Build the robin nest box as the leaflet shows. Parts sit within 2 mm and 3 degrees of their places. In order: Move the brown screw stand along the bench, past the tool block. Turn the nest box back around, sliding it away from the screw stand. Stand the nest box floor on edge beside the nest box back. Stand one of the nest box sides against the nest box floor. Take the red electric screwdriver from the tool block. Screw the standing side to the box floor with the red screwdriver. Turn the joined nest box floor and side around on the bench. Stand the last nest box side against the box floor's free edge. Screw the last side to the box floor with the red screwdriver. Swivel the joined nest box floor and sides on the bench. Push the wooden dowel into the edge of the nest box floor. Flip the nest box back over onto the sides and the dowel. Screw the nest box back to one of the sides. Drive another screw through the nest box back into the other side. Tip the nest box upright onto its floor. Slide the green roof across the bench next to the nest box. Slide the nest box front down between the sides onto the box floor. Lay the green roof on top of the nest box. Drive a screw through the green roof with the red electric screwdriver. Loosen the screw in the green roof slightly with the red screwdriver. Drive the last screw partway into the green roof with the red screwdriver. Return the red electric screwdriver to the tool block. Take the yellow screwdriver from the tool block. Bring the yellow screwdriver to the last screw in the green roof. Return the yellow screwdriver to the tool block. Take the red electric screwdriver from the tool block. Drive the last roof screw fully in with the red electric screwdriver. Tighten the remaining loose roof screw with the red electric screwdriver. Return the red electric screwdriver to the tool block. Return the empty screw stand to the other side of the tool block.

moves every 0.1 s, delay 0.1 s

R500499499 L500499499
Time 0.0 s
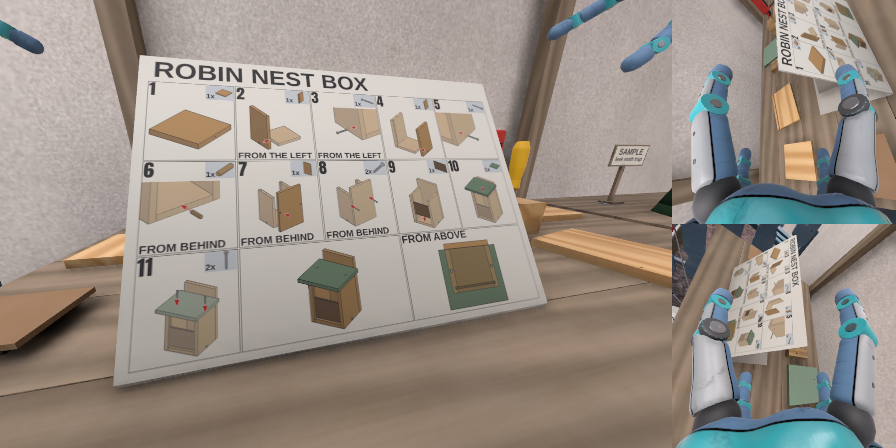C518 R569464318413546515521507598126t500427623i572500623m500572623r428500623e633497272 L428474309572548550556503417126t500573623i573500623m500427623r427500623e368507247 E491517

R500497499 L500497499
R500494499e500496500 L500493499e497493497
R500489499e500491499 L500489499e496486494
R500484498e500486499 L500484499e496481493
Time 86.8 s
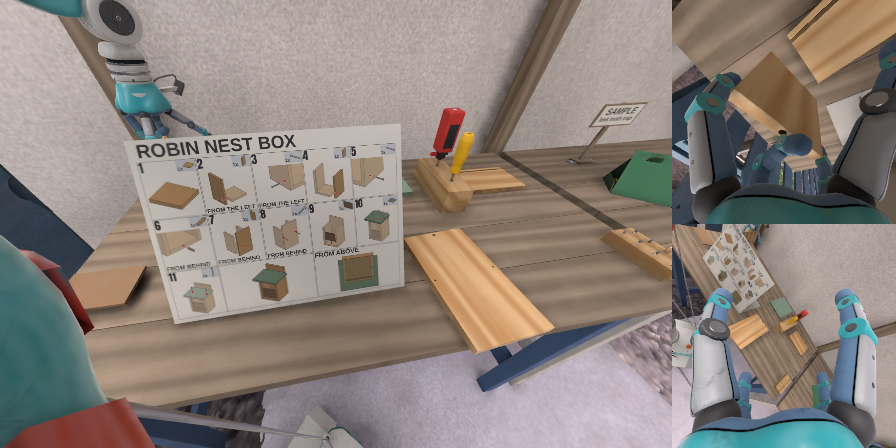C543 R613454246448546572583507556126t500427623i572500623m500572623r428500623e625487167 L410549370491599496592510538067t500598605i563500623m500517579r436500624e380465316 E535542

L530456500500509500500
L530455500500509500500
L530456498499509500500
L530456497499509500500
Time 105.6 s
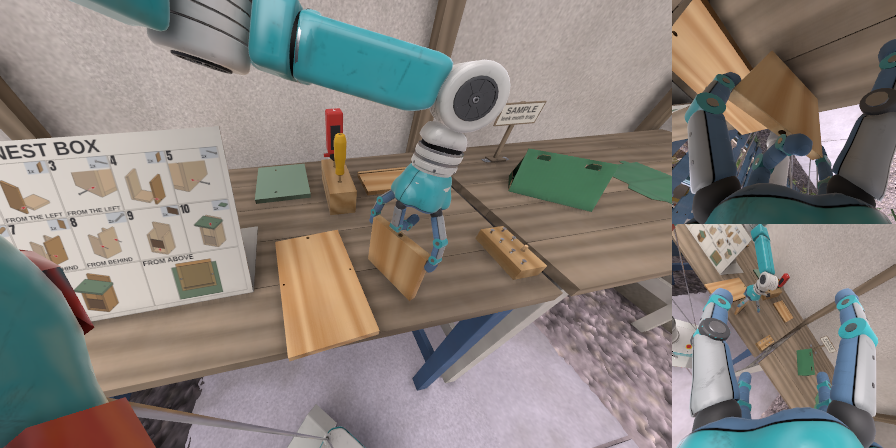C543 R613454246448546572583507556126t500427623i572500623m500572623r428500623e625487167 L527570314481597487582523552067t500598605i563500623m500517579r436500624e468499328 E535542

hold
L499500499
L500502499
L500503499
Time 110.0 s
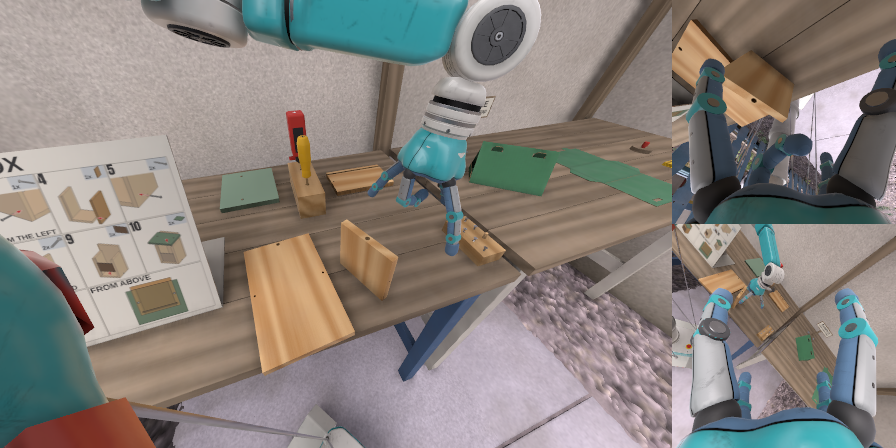C543 R613455246448546572583507556126t500427623i572500623m500572623r428500623e624487164 L528558314481597487582523552067t500598605i579500620m500517579r421500620e471493332 E535542

R500499499 B514491436
B514488440
L500499500 B514486444
B513484448
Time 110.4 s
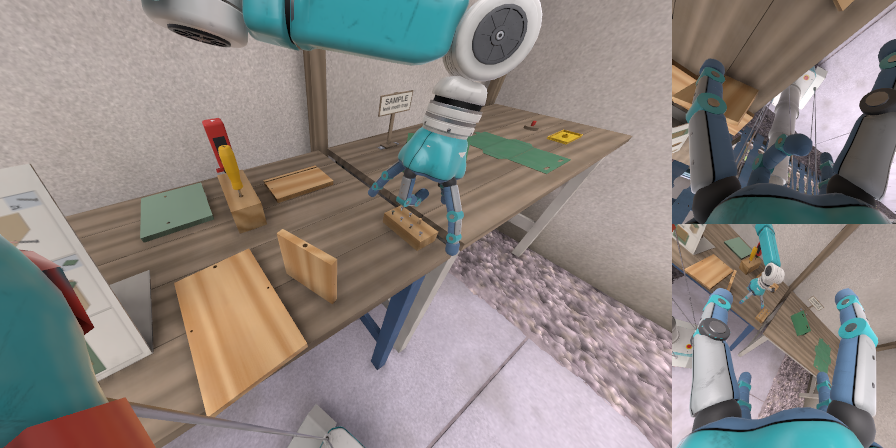C543 R613454245448546572583507556126t500427623i572500623m500572623r428500623e624487164 L528558314481597487582523552067t500598605i579500620m500517579r421500620e471493332 E535542

B511481454
B509479463
B507477473
B504475483
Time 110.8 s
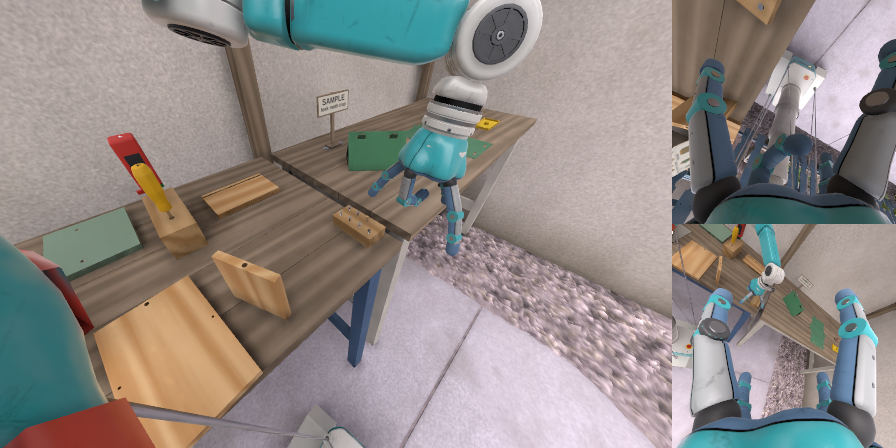C543 R613454245448546572583507556126t500427623i572500623m500572623r428500623e625487167 L528558314481597487582523552067t500598605i579500620m500517579r421500620e467493331 E535542

R500499501 B501474494
B499473502
hold
L498498498
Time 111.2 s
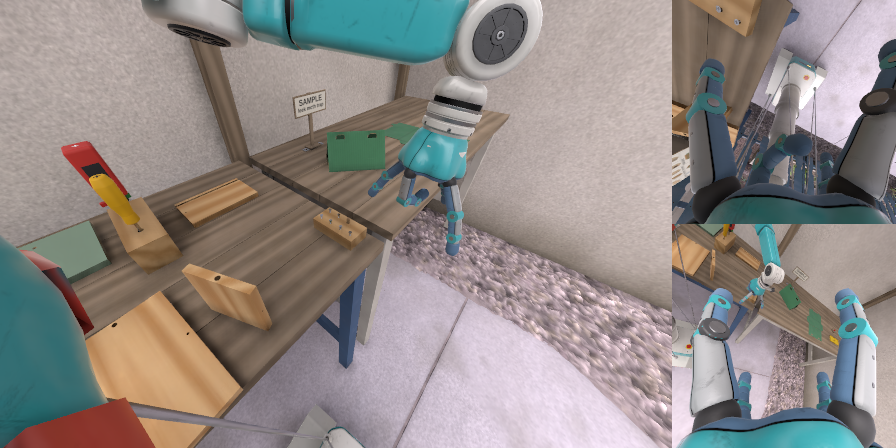C543 R613455246448546572583507556126t500427623i572500623m500572623r428500623e625487168 L528558314481597487582523552067t500598605i579500620m500517579r421500620e466493330 E535542

L499499499
hold
hold
hold
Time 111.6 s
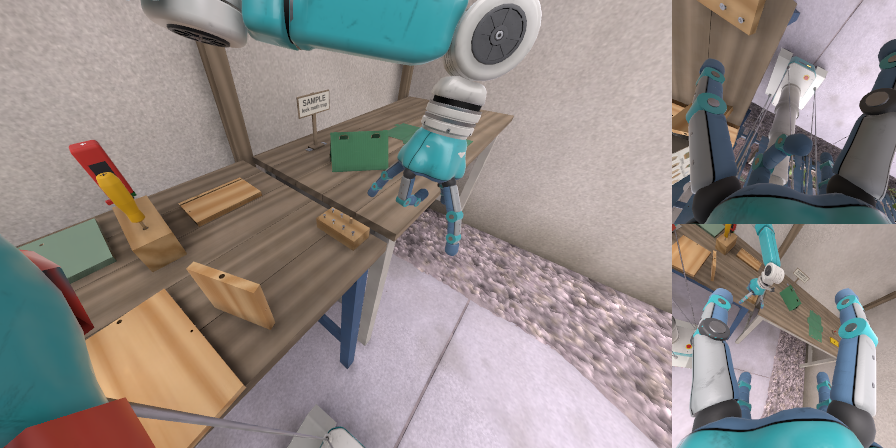C543 R613454246448546572583507556126t500427623i572500623m500572623r428500623e625487167 L528558314481597488582523552067t500598605i579500620m500517579r421500620e467493331 E535542

Lt500498502i497500501m500499504r503500501 B500500500
L498496501501498500500t500475518i493500503m500467541r506500503
L497493504501495500500m500410544
R498498496 L495487507502492501500m500416534r504500502
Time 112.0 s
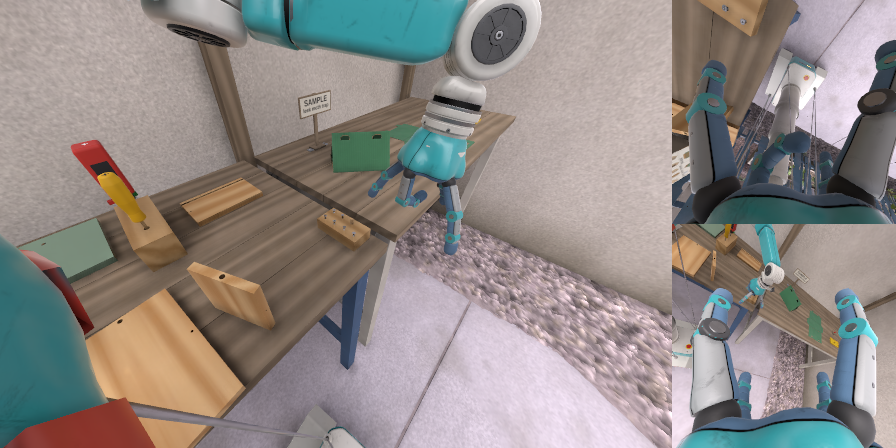C543 R613455246448546572583507556126t500427623i572500623m500572623r428500623e625487166 L527557314481597488581523553065t500586616i575500622m500507603r424500622e466493330 E535542

L493481508503489501500m500436506
L490478513503485501500m500473494
R501500503 L488477517504482501500
L487477519504481501500
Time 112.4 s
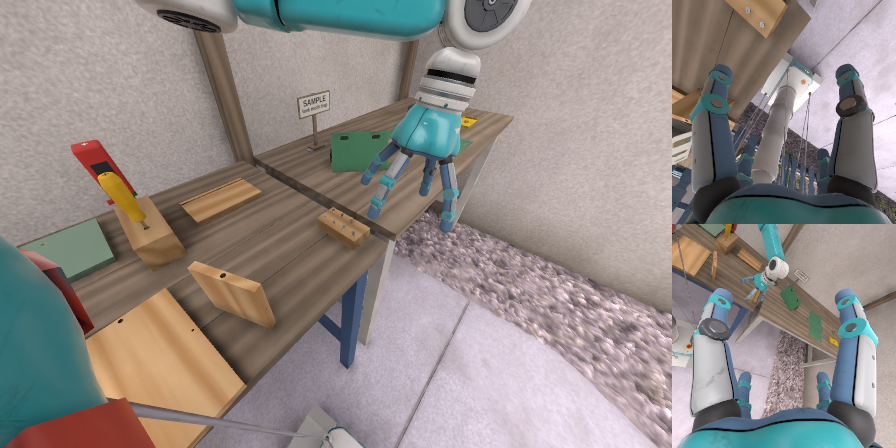C543 R613454245448546572583507556126t500427623i572500623m500572623r428500623e625487167 L524550320482598488569521569126t500573624i573500623m500430624r427500623e461489334 E535542

L485477518504481501500
L483478517504481501500
L482481518504482501500
L481484520504482501500
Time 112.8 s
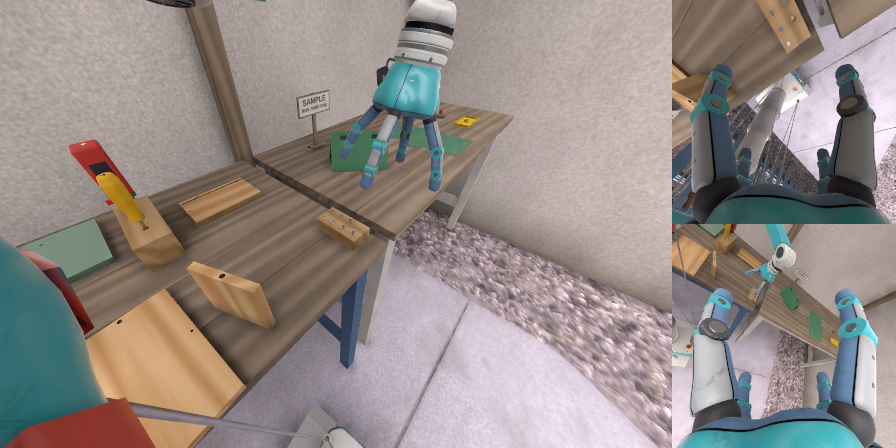C543 R613455246448546572583507556126t500427623i572500623m500572623r428500623e625487167 L518541328484598490547517587126t500573623i573500623m500428623r427500623e453484338 E535542

L480486520503482501500
L478488519503481501500
L477490519503481501500
L476493519504481501500
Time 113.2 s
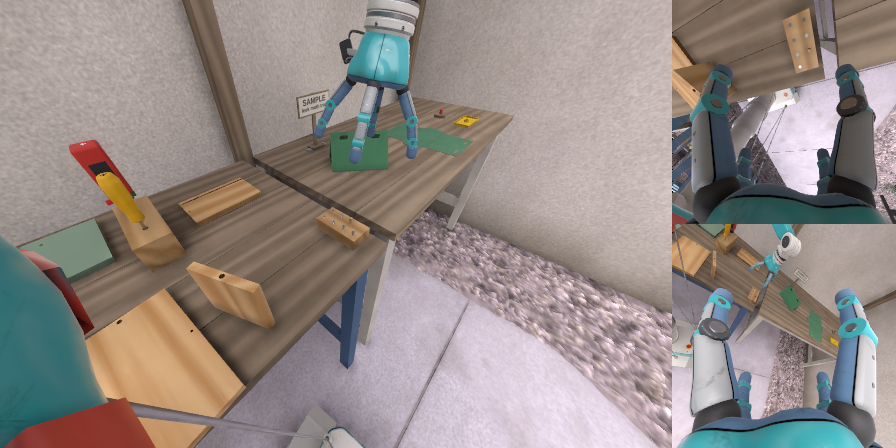C543 R613455246448546572583507556126t500427623i572500623m500572623r428500623e625487167 L510535337486598490521513597126t500573623i573500623m500428623r427500623e444481340 E535542

L475496519504482501500
L474499518503482501500
L474500517503481501500
L474502517503481500500e477495499
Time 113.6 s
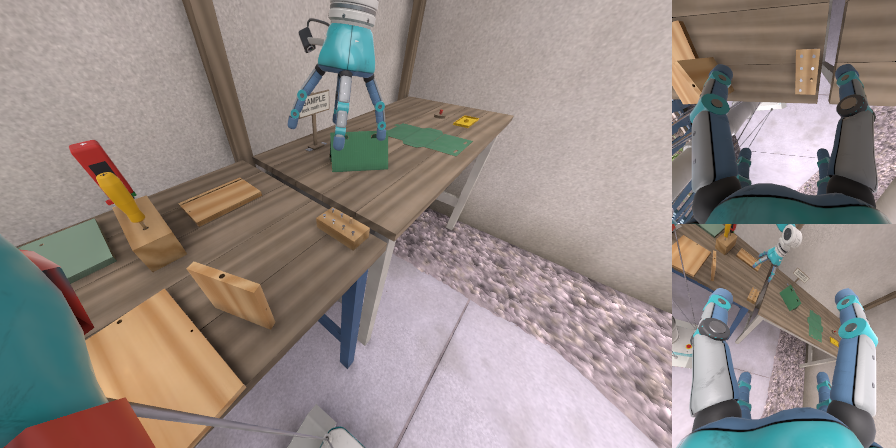C543 R613455246448546572583507556126t500427623i572500623m500572623r428500623e625487167 L499535346487599491493508599126t500573623i573500623m500428623r427500623e433479340 E535542

L473504516503482500500
L473506515503482501500
L473507514503481501500
L473508514503481500500
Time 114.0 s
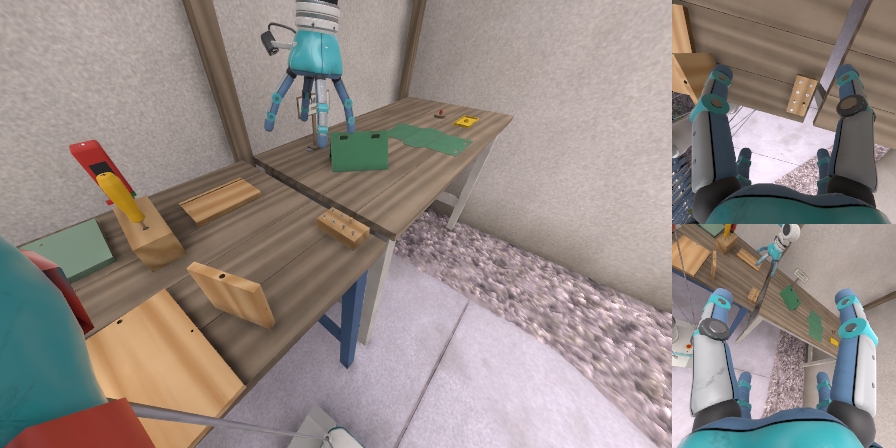C543 R613455246448546572583507556126t500427623i572500623m500572623r428500623e625487167 L488537353488599492466503594126t500573623i573500623m500428623r427500623e423478339 E535542

L473509513503481500500
L473511512503481500500
L473512512503481500500
L474512511503482500500
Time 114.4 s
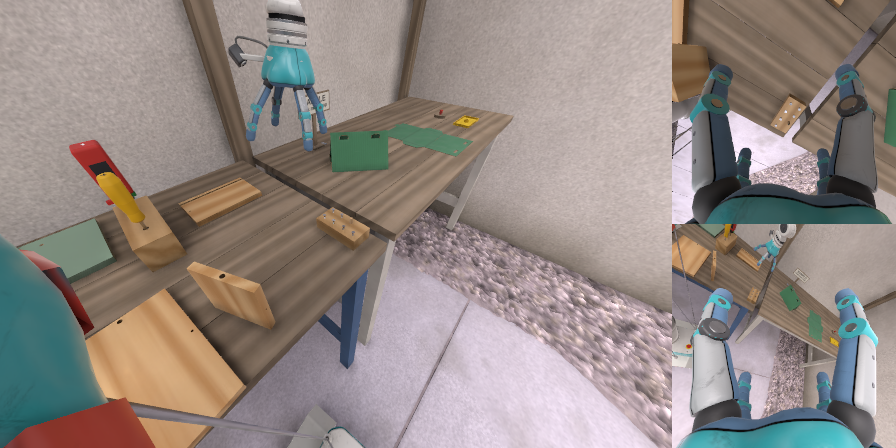C543 R613455246448546572583507556126t500427623i572500623m500572623r428500623e625487167 L477542359490599493441500581126t500573623i573500623m500428623r427500623e414479337 E535542

L474512510502482501500
L473513509502481500500
L473514509503481500500
L473514509503481500500
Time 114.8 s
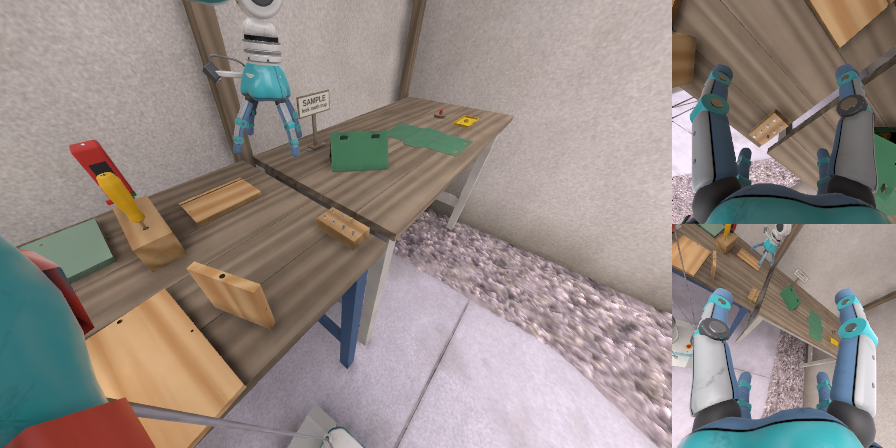C543 R613455246448546572583507556126t500427623i572500623m500572623r428500623e625487167 L467547363492599494423497564126t500573623i573500623m500428623r427500623e408479334 E535542

L474515508502481500500
L474515507502481500500
L473515507502482500500
L473515506502482500500
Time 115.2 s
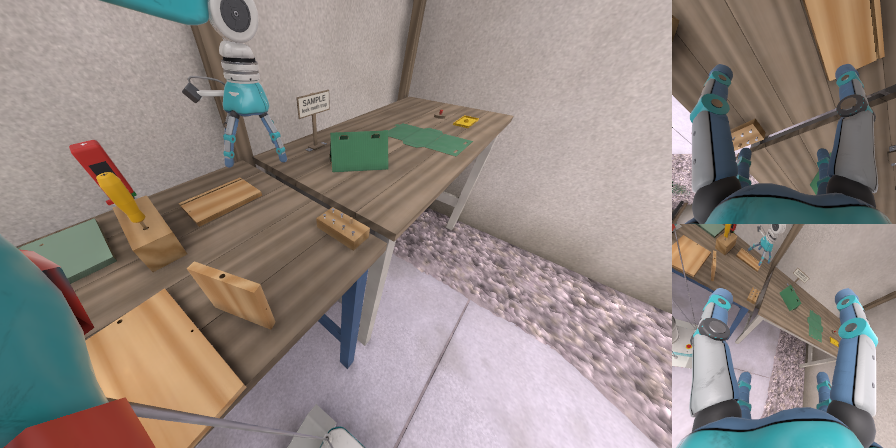C543 R613455246448546572583507556126t500427623i572500623m500572623r428500623e625487167 L456554367493600495408495539126t500573623i573500623m500428623r427500623e402480331 E535542

L474516505502481500500
L474516505502481500500
L473516504502481499500e490500494
L473515504502481499500e490498494
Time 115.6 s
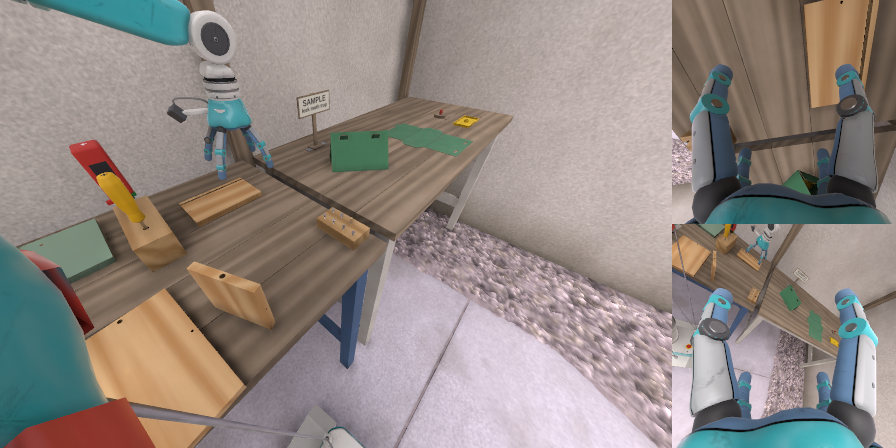C543 R613455246448546572583507556126t500427623i572500623m500572623r428500623e625487167 L444562370494600496401495509126t500573623i573500623m500428623r427500623e395481328 E535542

L473515503502481499500
L473516502502481500500
R499498499 L473515501502482500500
L473515500501482499500
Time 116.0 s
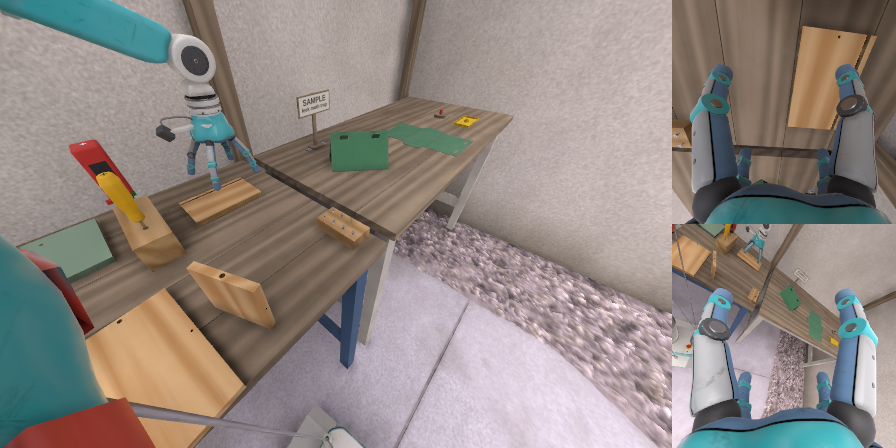C543 R613454246448546572583507556126t500427623i572500623m500572623r428500623e625487167 L434569372496600498401496484126t500573623i573500623m500428623r427500623e392481326 E535542

L473515499501481499500
L472515498501481499500
L472514497501481499500
L472512496501481499500
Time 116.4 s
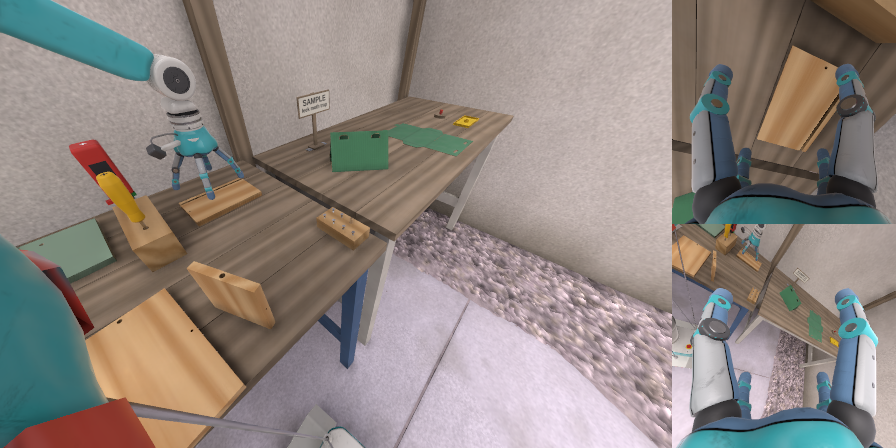C543 R613454246448546572583507556126t500427623i572500623m500572623r428500623e625487167 L420577372498600498411497454126t500573623i573500623m500428623r427500623e387483322 E535542

L472511495501482499500
L475509494501484499500
L478507494501486500500
L485504495501490500500
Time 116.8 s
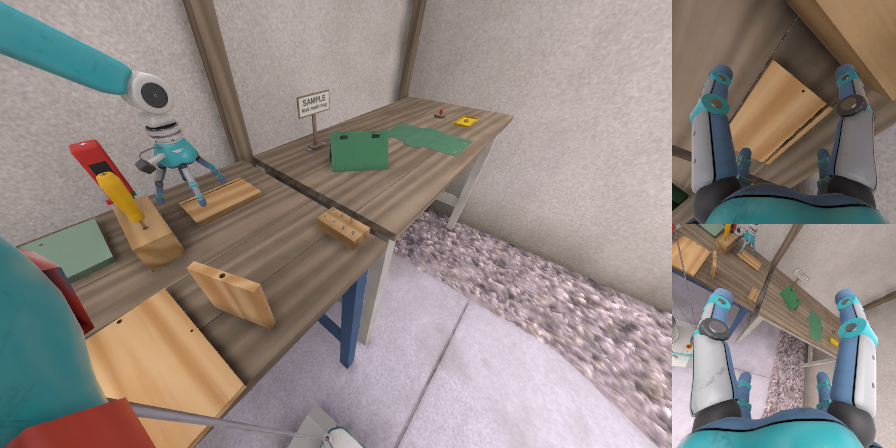C543 R613454246448546572583507556126t500427623i572500623m500572623r428500623e625487167 L410581370499600499424499435126t500573623i573500623m500428623r427500623e385483320 E535542

L490502496500494500500
L493502496500497500500t500504498
L496501497t500505497
Lt500507497
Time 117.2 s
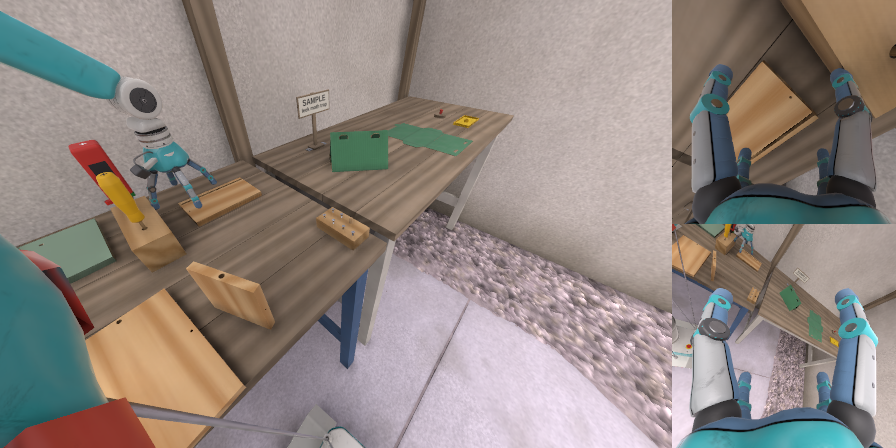C543 R613454246448546572583507556126t500427623i572500623m500572623r428500623e625487167 L406582369500600500432500426126t500567625i573500623m500428623r427500623e383482318 E535542

Lt500509497
Lt500509497
Lt500509496
Lt500497499i505500497m500490495r495500498
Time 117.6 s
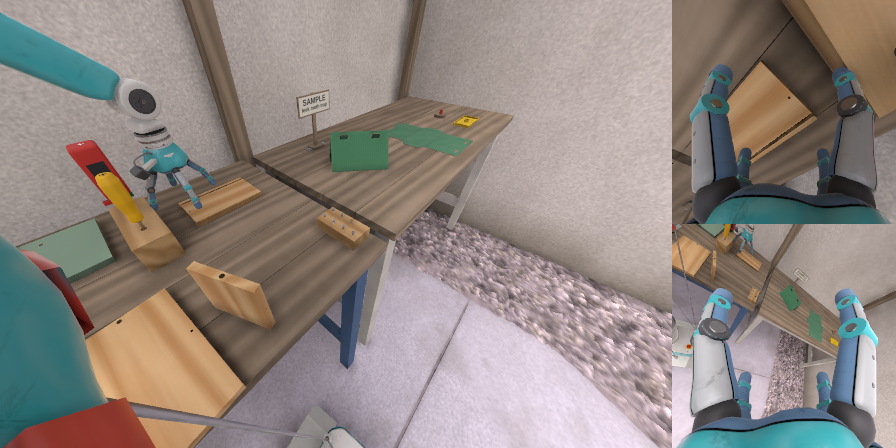C543 R613454246448546572583507556126t500427623i572500623m500572623r428500623e625487167 L406583369500600501432500426126t500571624i573500623m500428623r427500623e383482318 E535542

Lt500492500m500479487
Li505500498m500477485
Lm500482487
hold
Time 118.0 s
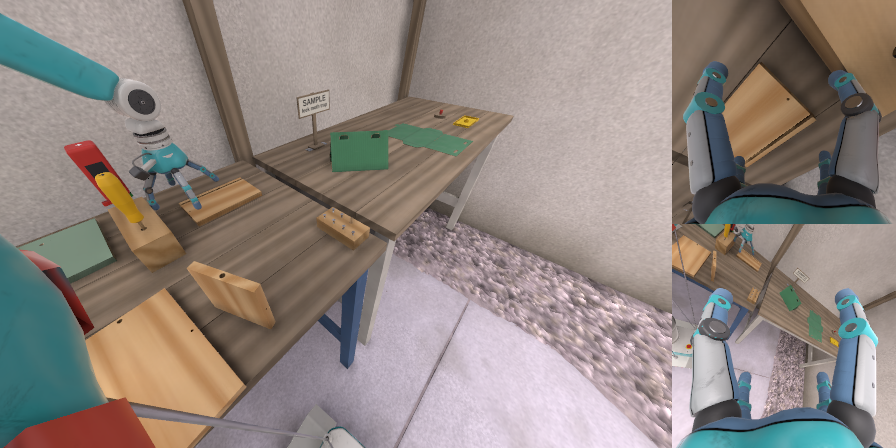C543 R613454246448546572583507556126t500427623i572500623m500572623r428500623e625487167 L405583369500600500432500426126t500564624i578500621m500408612r423500621e383482318 E535542

hold
hold
hold
hold
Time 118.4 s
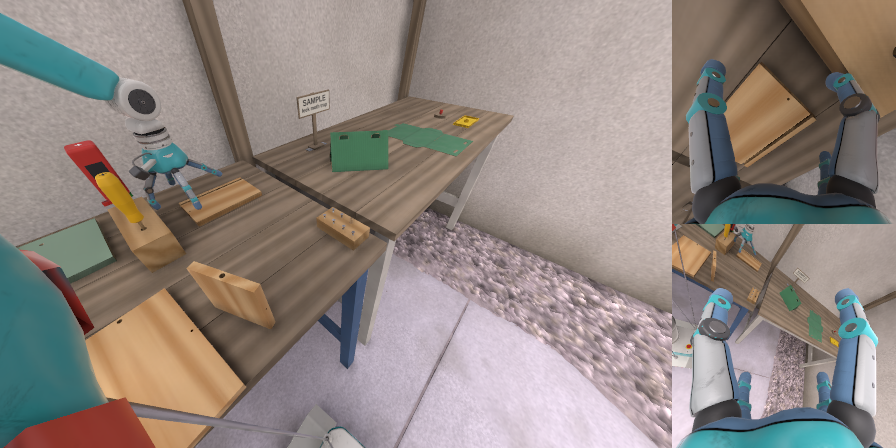C543 R613454246448546572583507556126t500427623i572500623m500572623r428500623e625487167 L406583369500600500432500427126t500563624i578500621m500402607r422500621e383482318 E535542

hold
Lt500495500
Lt500481502
Lt500457501
